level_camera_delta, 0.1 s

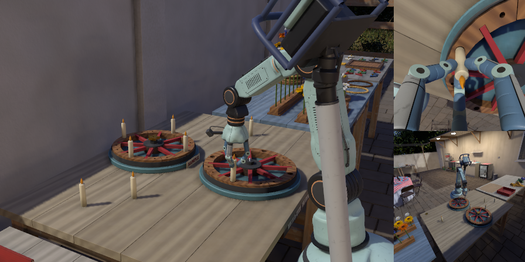R 136 627 1400, -1 100 2, 48 -2 88, 15, tips 0 -12 146, 15 9 146, -14 9 146. Base. Camera 753, 0 34 94, 100 -1 0

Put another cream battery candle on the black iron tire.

R500503500500500500485t500508496i489493495m511495494
